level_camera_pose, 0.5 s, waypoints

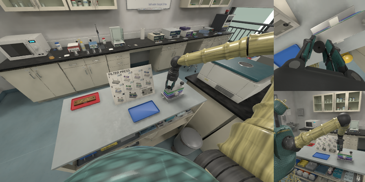R 288 538 615, 0 100 0, 95 0 -32, 33. Base. Head -14 44. Camera 687, 0 69 72, 100 0 0
R572634404500600500595500468033 B500500500 E500500

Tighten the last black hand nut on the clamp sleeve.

R572634404500600500515499401024
